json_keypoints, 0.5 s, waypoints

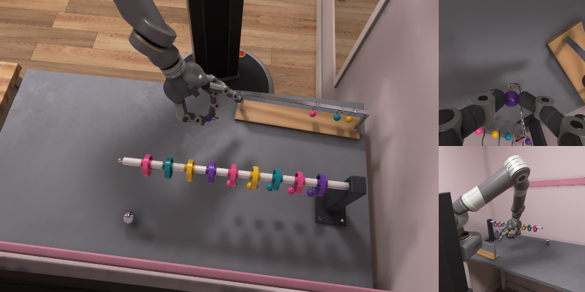R 521 -143 961, 29 34 -89, -46 87 18, 14, tips 0 -20 176, 30 95 176, 0 17 178, -30 95 176. Base. Camera 957 -191 1784, -37 7 -92, 20 98 0
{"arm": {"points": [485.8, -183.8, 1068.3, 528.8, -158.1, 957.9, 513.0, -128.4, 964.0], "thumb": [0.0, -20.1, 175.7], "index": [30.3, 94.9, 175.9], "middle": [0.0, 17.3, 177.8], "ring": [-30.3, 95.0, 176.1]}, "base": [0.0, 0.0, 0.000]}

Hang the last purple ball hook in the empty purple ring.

{"arm": {"points": [528.9, -180.2, 1004.7, 620.9, -147.7, 934.2, 614.5, -128.5, 937.6], "thumb": [0.0, -9.5, 171.8], "index": [30.3, 95.5, 175.4], "middle": [0.0, 1.8, 171.6], "ring": [-30.3, 95.2, 176.0]}, "base": [-0.2, 0.0, 0.000]}
